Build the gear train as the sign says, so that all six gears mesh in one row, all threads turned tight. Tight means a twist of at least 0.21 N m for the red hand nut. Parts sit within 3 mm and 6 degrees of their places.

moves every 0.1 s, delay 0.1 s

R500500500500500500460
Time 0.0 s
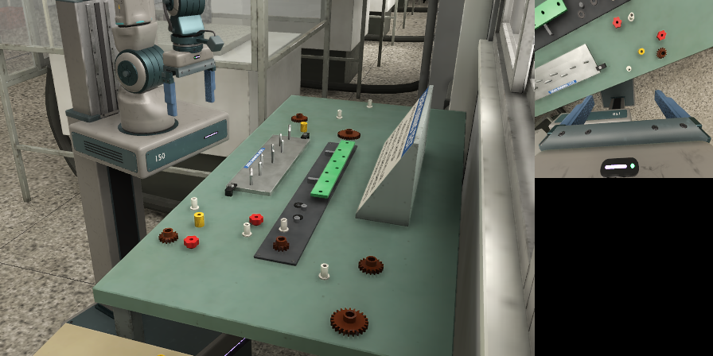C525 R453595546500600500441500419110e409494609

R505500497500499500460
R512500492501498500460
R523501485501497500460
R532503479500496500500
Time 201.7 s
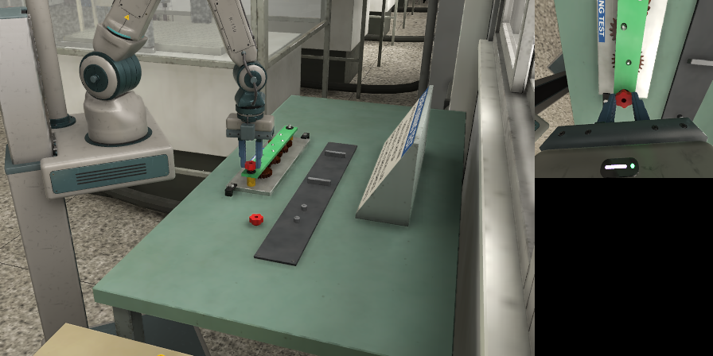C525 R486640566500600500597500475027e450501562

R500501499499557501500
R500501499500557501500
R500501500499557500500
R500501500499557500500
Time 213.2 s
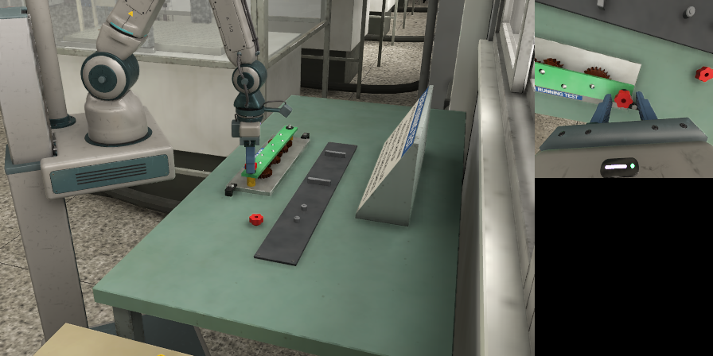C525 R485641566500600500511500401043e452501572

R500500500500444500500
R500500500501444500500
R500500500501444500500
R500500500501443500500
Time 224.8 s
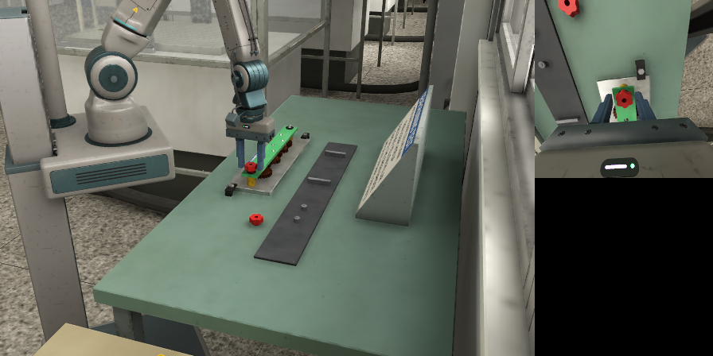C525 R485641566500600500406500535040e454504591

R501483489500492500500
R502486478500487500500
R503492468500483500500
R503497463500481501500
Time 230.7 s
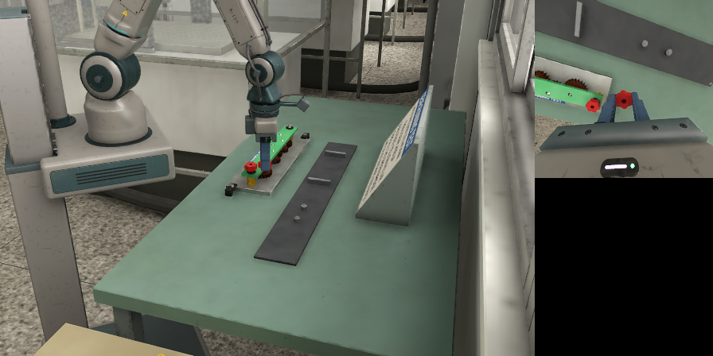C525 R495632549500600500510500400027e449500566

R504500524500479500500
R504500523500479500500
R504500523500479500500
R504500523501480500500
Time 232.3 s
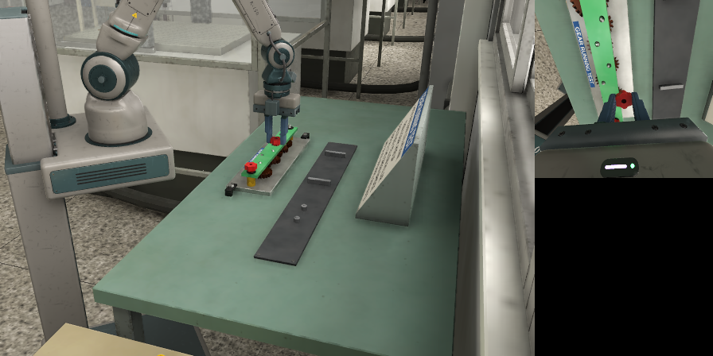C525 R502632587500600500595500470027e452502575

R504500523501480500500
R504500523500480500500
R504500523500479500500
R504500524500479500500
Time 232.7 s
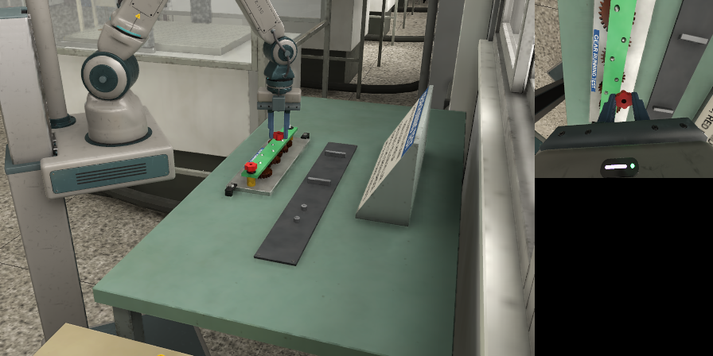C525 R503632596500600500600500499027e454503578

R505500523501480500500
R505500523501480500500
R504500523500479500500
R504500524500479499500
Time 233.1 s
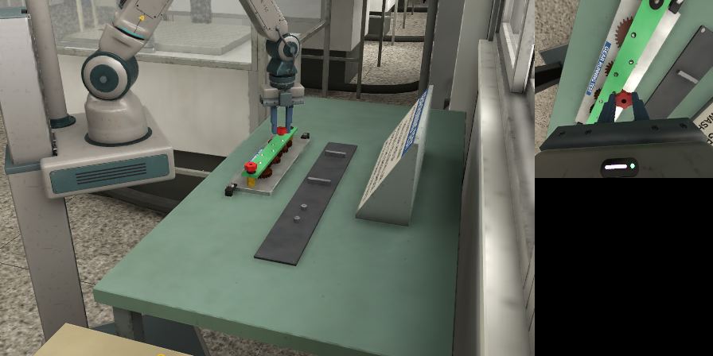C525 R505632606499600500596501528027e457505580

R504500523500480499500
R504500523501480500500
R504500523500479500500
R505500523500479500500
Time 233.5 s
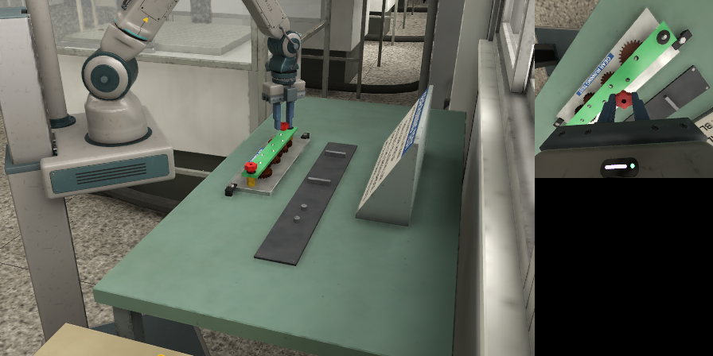C525 R507632615500600500584500554027e460507582

R504500523500480500500
R504500523501480500500
R504500523501479500500
R504500523500479500500
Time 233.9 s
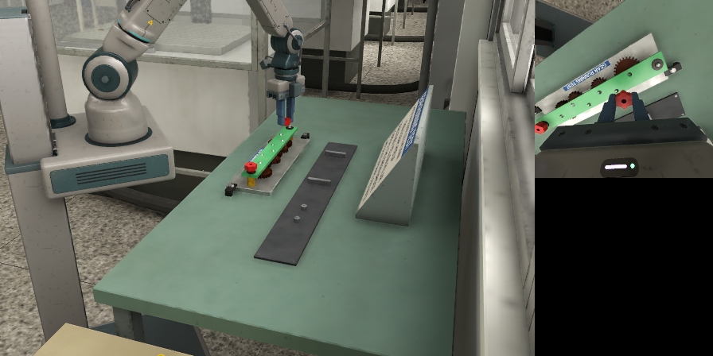C525 R508632625500600500565500576027e463510584

R504500523500480500500
R504500523500480500500
R505500523500480500500
R504501523500479500500
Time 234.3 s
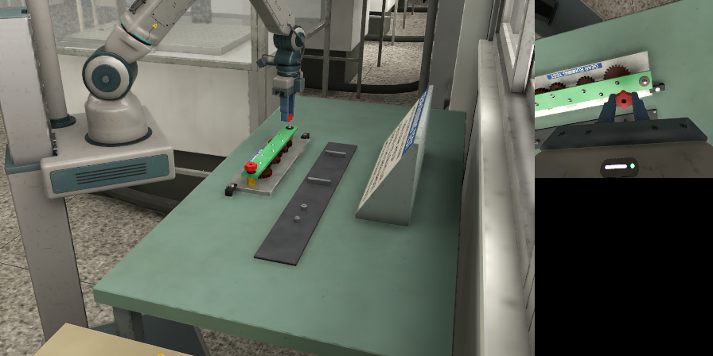C525 R510632634500600500540500592027e467514587

R504503522501480500500
R503505519501482500500
R503509513500486500500
R501513508500490500500
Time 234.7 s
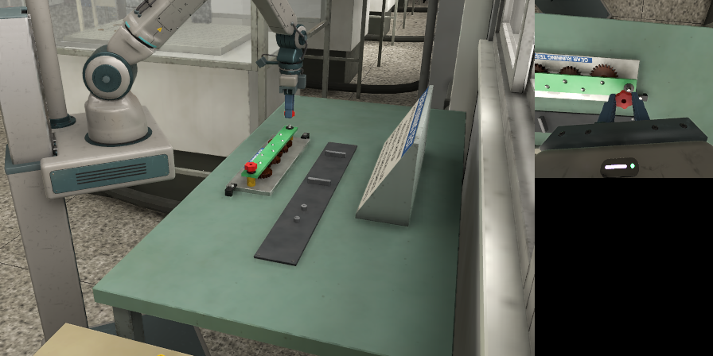C525 R512633643500600500513500599027e471518589

R501513504
R500510501
R500506499500499500500
hold
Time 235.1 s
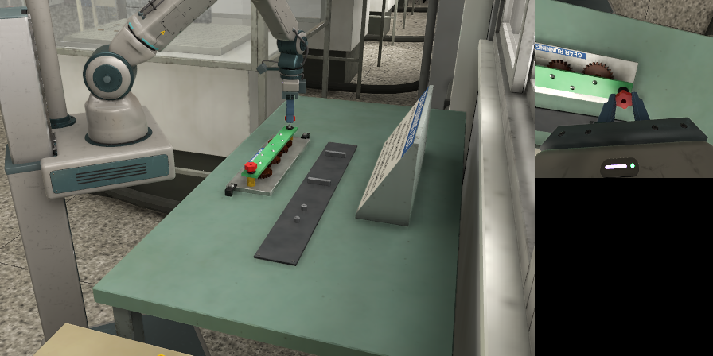C525 R512638645500600500504500600027e474522591

hold
hold
hold
R499500500
R499501500
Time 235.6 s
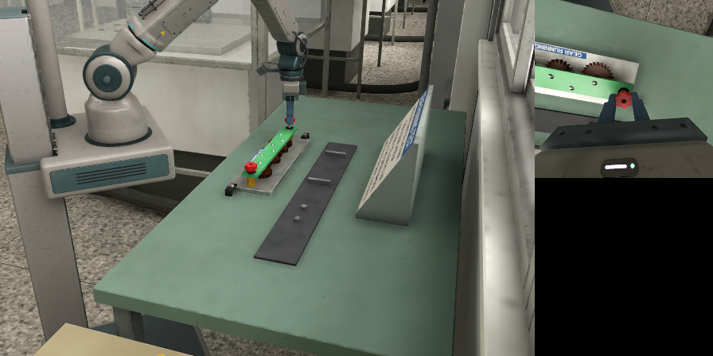C525 R512638645500600500503500600027e474522591

R499503500
R500505500
R500505499500511500500
R500504500500529499500
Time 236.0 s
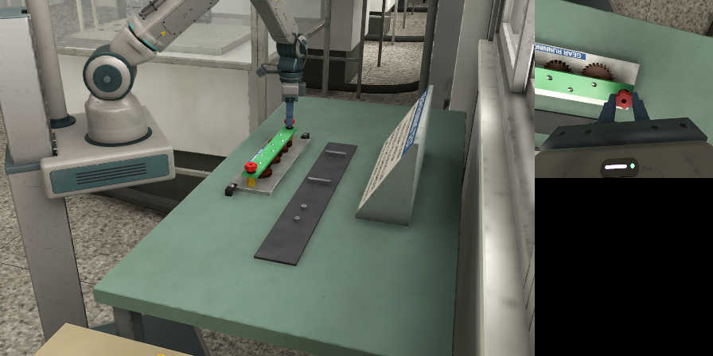C525 R512640645499600500504500600027e475523591

R500502500500544499500
R500503500500550500500
R500503500499551500500
R500502500499550500500
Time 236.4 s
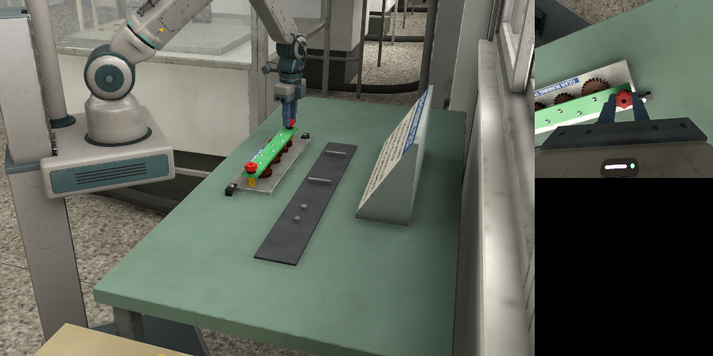C525 R512640645500600501560500580027e472521596

R500502500499550500500
R500502500499550500500
R500502500499551500500
R500502499499551500500
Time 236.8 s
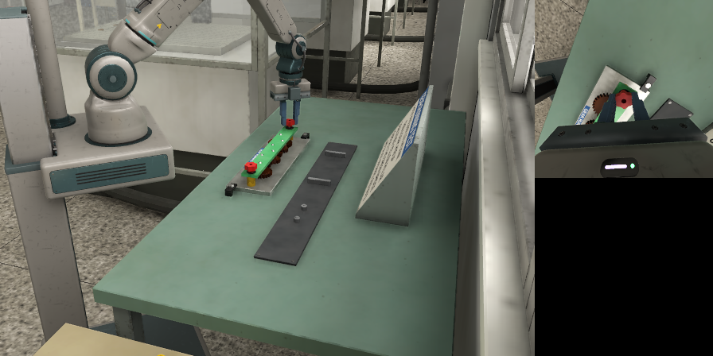C525 R512640645500600501597500523027e468519602

R500502499499551500500
R500502499499550500500
R500502499499550500500
R500502500499550501500
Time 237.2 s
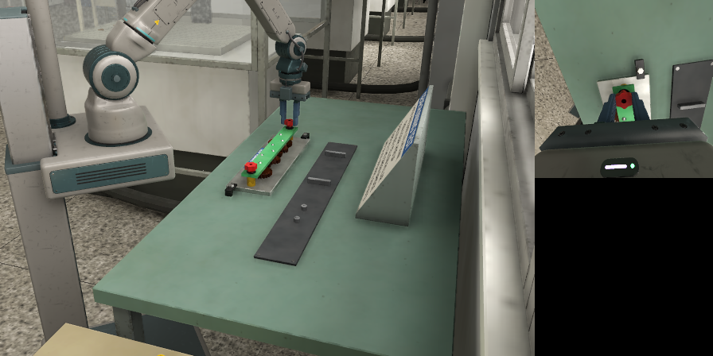C525 R512640645501600501589500455027e464518609

R500502500499551501500
R500502500499551501500
R500502500499551500500
R500502500499550500500
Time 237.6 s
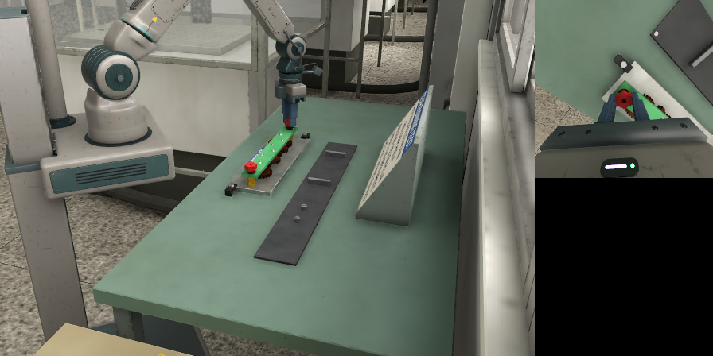C525 R512640645500600501539500408027e460517615

R500502500499550500500
R500502500499550500500
R500502500500551500500
R500502500500551500500
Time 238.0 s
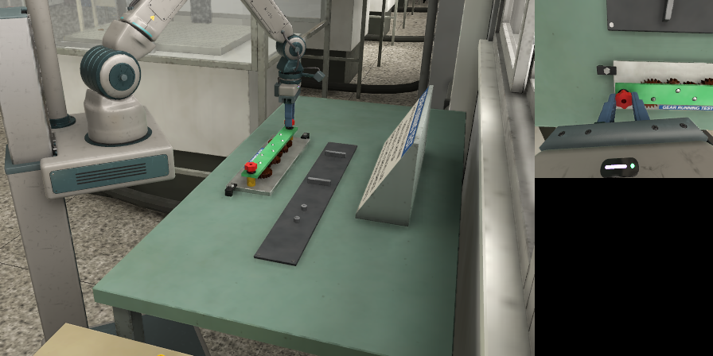C525 R512640645500600500471500404027e456518621

R500502500499551501500
R500502500499550500500
R500502500500550500500
R500502500500550500500
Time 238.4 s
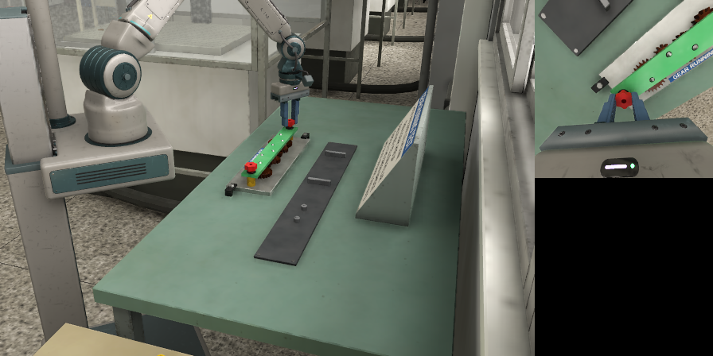C525 R512640645500600500416500446027e452520628

R500502500500551500500
R500502500500551500500
R501502500499551500500
R501502500500550500500
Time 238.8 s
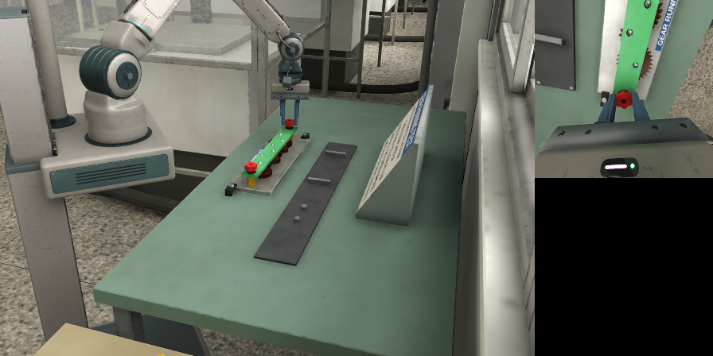C525 R512640645500600500401500513027e448522634

R501502500500538500500
R501502500500519500500
R501502500500506500500
hold
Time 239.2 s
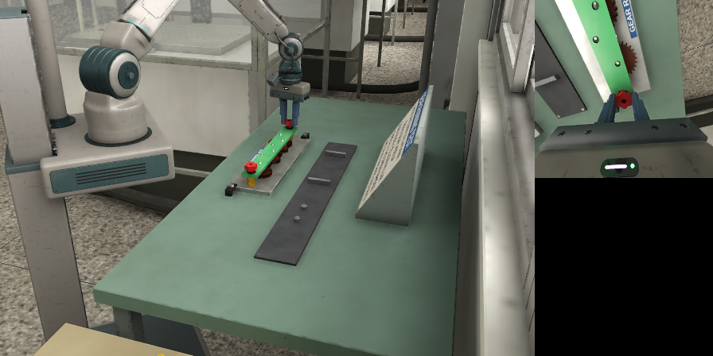C525 R512640645500600500415500553027e445525639

hold
R500500500
hold
hold
hold
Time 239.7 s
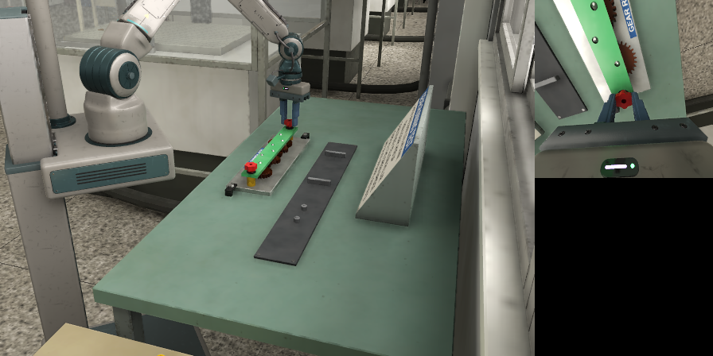C525 R512640645500600500416500553027e445525639

hold
R501501500500498500516
R501502500500492500500
R501502500500474500500
R500500499500456500500
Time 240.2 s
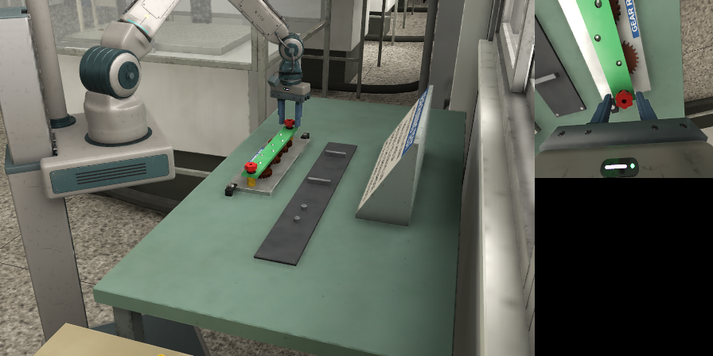C525 R512641645500600500412500547043e446525638

R500499499500445500500
R500500500500443500500
R500500501500443500500
R500499500500443501500
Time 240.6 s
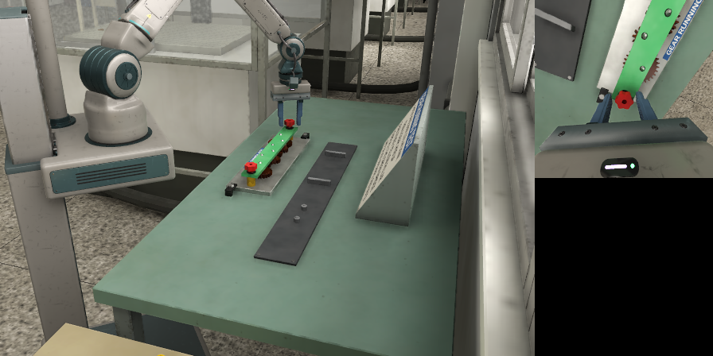C525 R512641645500600500404500473043e450522632

R500499499500443501500
R500500499500444500500
R499500500501444500500
R499499500501443500500
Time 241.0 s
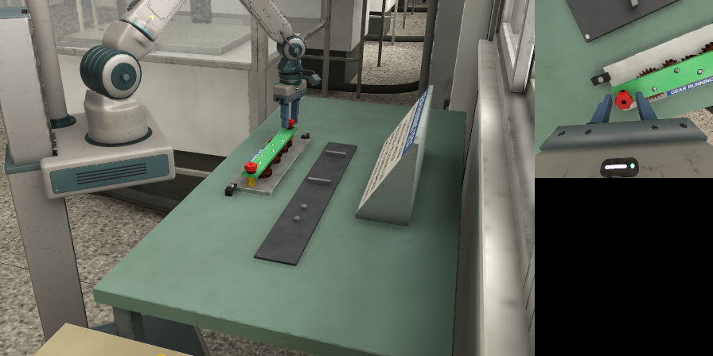C525 R512641645500600500452500413043e454519625

R500499500500443501500
R500500500500443500500
R500500500500443500500
R500500500500443500500
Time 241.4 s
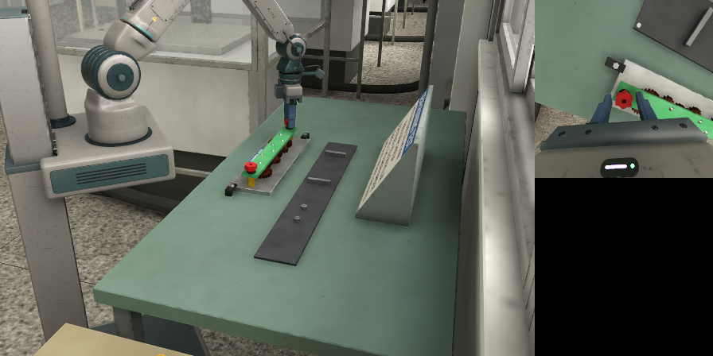C525 R512640645500600500529500404043e459518617

R500499500500444501500
R500500500500444501500
R500500500501443500500
R500500500501443500500
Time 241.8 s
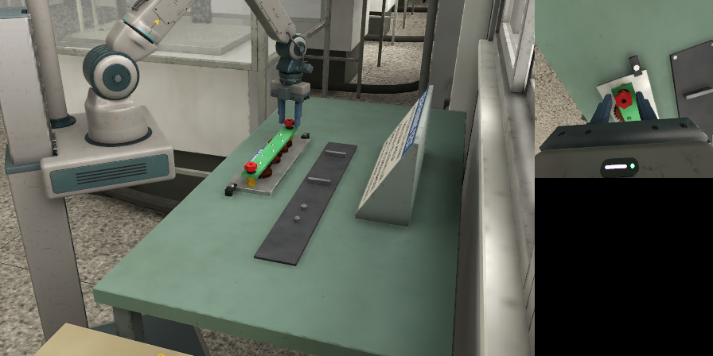C525 R512640645500600500589500454043e463518610

R500499500500443500500
R500499500500443500500
R499500500501444500500
R499500499501444501500
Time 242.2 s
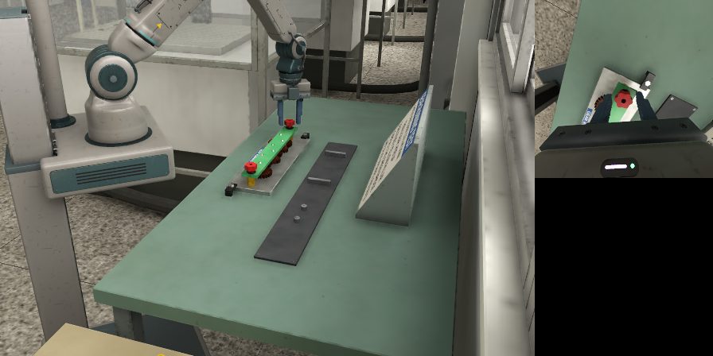C525 R512640645500600500595500532043e468519603

R500500500500443500500
R501499500500443500500
R500500500500443500500
R500499500501447500500
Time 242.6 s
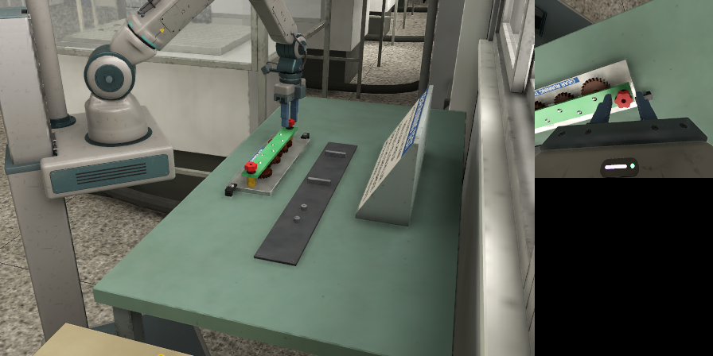C525 R512640645500600500543500590043e472521595

R500500500501466500500
R500500500500486500500
hold
R500500500500500500460
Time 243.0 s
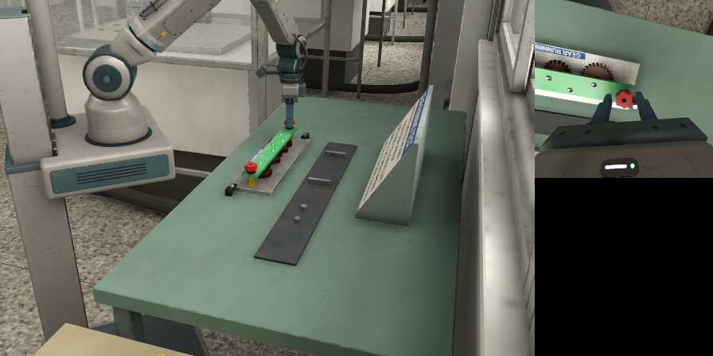C525 R512640645500600500503500600043e475523590

R500500500500501500460
R500500500500501500460
R500500500500500500490
R500500500500503500490
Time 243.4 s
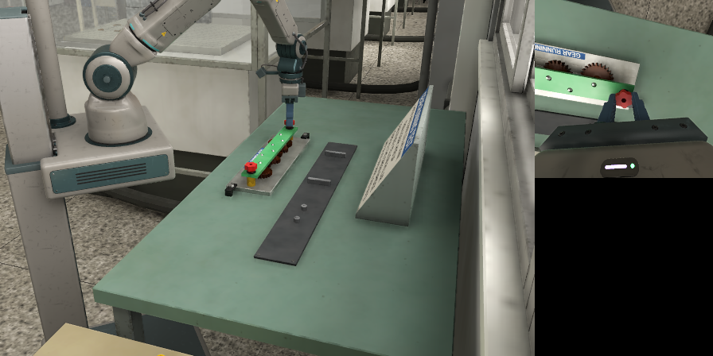C525 R512640645500600500504500600027e475523591

R500500500500522500490
R500500500500543500500
R500500500500555500500
R500500500500558500500
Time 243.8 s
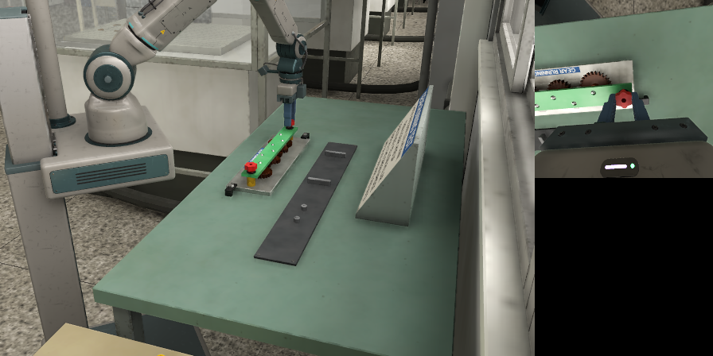C525 R512640645500600500541500591027e474522593

R500500500499558500500
R500500500499557500500
R500500500499557500500
R500500500499557500500
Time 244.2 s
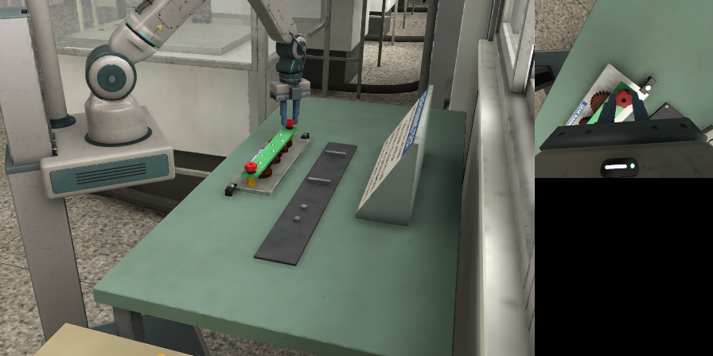C525 R512640645500600500594500533027e469519600

R500500500499558500500
R500500500499558500500
R500500500499557500500
R500500500499557500500
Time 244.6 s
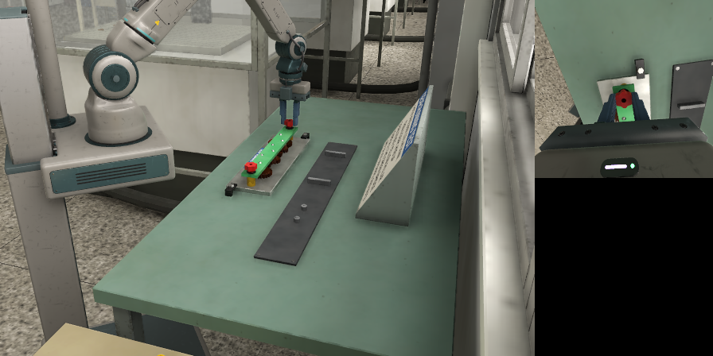C525 R512640645500600500589500454027e464518608

R500500500499557500500
R500500500499557500500
R500500500499557500500
R500500500499557500500
